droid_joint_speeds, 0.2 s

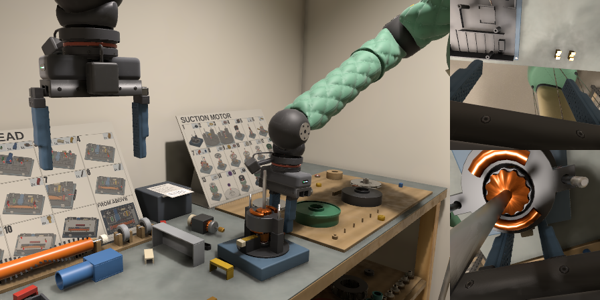R joints 73 30 -117 115 59 -62 5, 530 -19 889, 0 7 -100, 100 0 0, 33. L joints 50 85 -72 138 71 -78 55, 456 407 1107, 0 0 -100, 0 -100 0, 110. Torso joints 930. Base. Camera -29 580 1204, 77 -61 -18, -62 -79 1

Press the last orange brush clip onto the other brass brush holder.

[0.13, 0.07, 0.04, 0.16, 0.11, -0.08, 0.01, 0.70, 0.00, 0.00, 0.00, 0.00, 0.00, 0.00, 0.00, 0.00, -0.003, 0.000, 0.000, 0.00]
